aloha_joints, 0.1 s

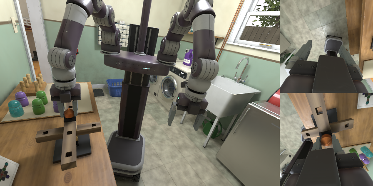R joints 2 50 11 83 -1 36 -28, 524 -209 997, -1 -1 -100, 44 -90 0, 37. L joints 8 40 20 80 0 40 -8, 515 251 1039, 0 0 -100, 0 -100 0, 94. Torso joints 852. Base. Camera 932 73 1351, -89 -2 -45, -10 98 15
[0.137, 0.693, 0.345, 1.405, 0.000, 0.698, -0.138, 1.00, 0.041, 0.881, 0.196, 1.441, -0.010, 0.635, -0.494, 0.39, 0.852, 0.000, 0.000, 0.000]

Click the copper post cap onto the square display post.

[0.137, 0.694, 0.345, 1.404, 0.000, 0.698, -0.138, 1.00, 0.041, 0.883, 0.196, 1.440, -0.010, 0.633, -0.494, 0.29, 0.852, 0.000, 0.000, 0.000]
